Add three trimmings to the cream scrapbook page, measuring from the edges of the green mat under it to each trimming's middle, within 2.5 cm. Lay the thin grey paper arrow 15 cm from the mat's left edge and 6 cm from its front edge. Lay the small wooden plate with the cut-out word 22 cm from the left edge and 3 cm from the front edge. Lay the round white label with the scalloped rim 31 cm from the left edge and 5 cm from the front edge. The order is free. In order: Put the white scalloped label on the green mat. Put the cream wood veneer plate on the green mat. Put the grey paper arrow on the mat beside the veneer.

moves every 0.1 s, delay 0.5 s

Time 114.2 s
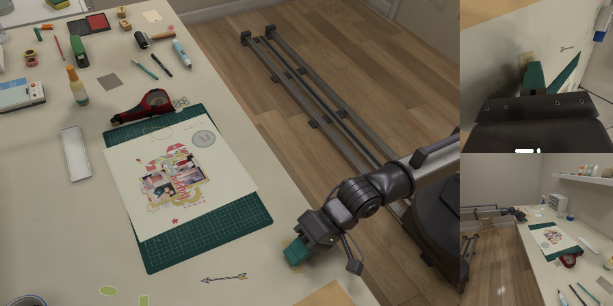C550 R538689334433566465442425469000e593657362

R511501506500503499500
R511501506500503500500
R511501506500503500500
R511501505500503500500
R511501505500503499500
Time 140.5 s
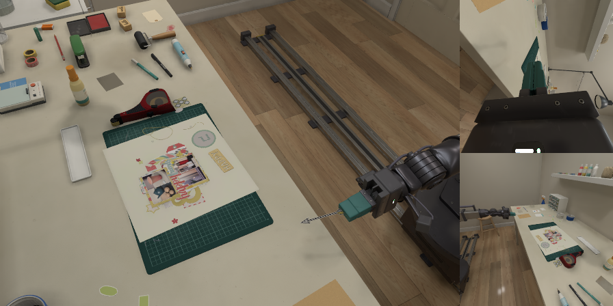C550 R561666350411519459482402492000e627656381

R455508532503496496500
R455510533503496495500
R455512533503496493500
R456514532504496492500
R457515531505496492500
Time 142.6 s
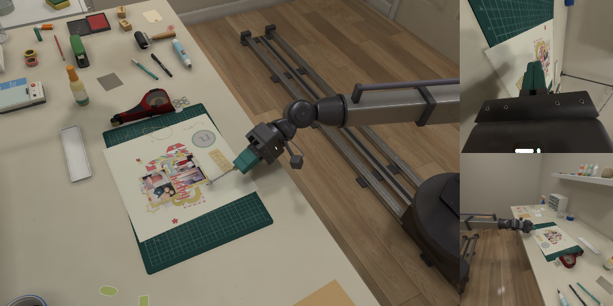C550 R510678385426544449464410475000e571656412

hold
hold
hold
R503506502503500497500
R505513503505500493500
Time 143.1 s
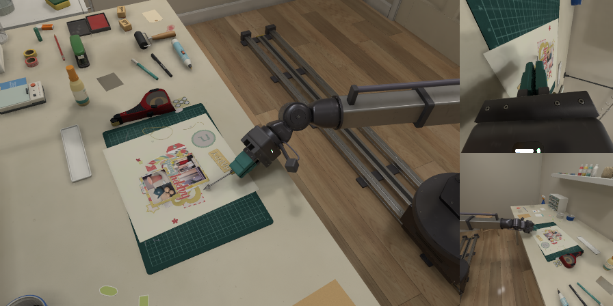C550 R509679385427547450461412474016e570656412

R507517504507500490500
R507516505506500491500
R508510506504500494500
R509504507
R514501509
R518499512500500501500
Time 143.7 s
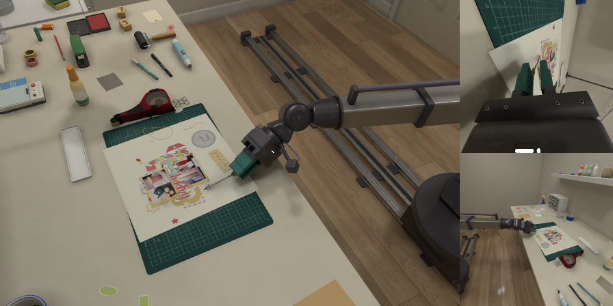C550 R510682385430553452456415470016e569656411

R523491514497502506500
R527482514493504511540
R529478513492506513540
R530478513493506512540
R529481514494506511540
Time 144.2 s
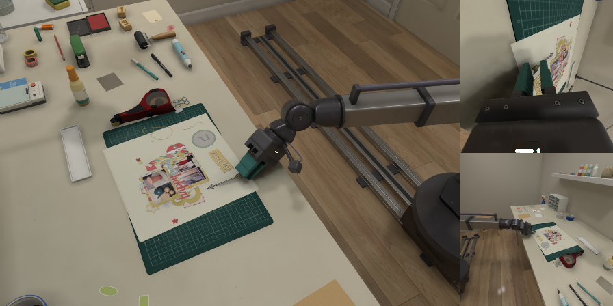C550 R517685390434560454451420466016e574656414

R530483515494506510532
R530486514495506508500
R529489513496505506500
R524493511498504504500
R517496508499503502500
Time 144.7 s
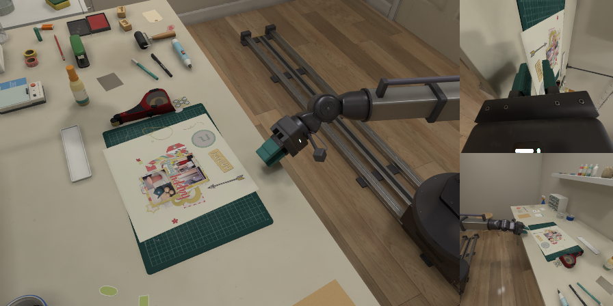C550 R530676396421541455464409479036e594656420

R509499504
R503500501500501500500
hold
hold
hold
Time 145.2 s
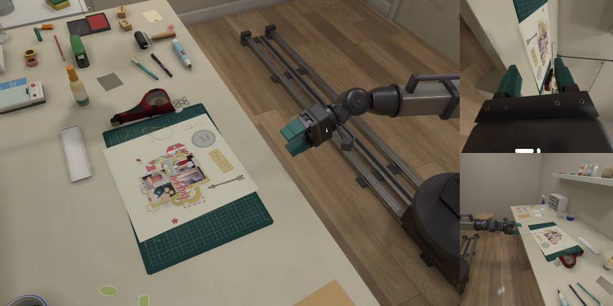C550 R543672402414532460471405487059e610656423

hold
hold
hold
hold
hold
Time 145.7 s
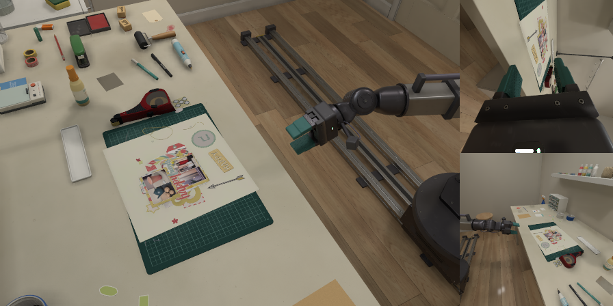C550 R544672402414532461471405487059e611656423

hold
hold
hold
hold
hold
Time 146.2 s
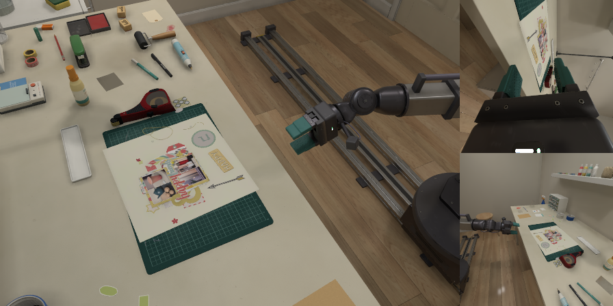C550 R544672402414532461471405487059e611656423

done
